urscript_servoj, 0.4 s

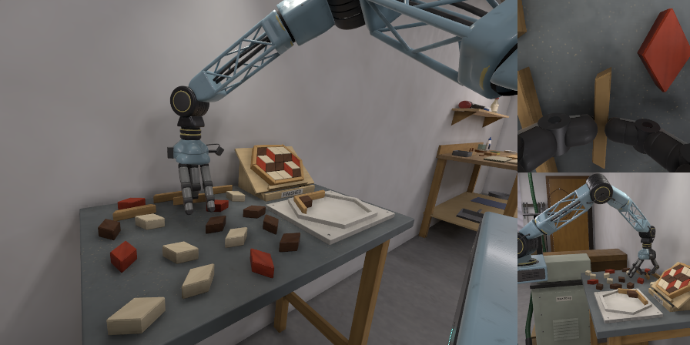R joints 27 54 42 88 -42 55 -135, 810 -7 34, 0 0 -100, -96 29 0, 6, tips 0 -18 158, 30 109 169, 0 11 160, -30 112 167. Torso joints 506. Base. Camera 183 343 295, 68 -69 -24, -70 -71 7
servoj([0.4760, 0.9445, 0.7389, 1.5393, -0.7389, 0.9524, -2.3496])
rq_move(245)
set_thumb([0.000, -0.018, 0.158])
set_index([0.030, 0.109, 0.169])
set_middle([0.000, 0.011, 0.160])
set_ring([-0.030, 0.112, 0.167])
set_torso([0.506])
set_base([0.000, 0.000, 0.0000])

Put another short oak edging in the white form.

servoj([0.5066, 0.8367, 0.7167, 1.6151, -0.6574, 0.9348, -2.1525])
rq_move(255)
set_thumb([0.000, -0.014, 0.156])
set_index([0.030, 0.105, 0.172])
set_middle([0.000, 0.004, 0.156])
set_ring([-0.030, 0.099, 0.175])
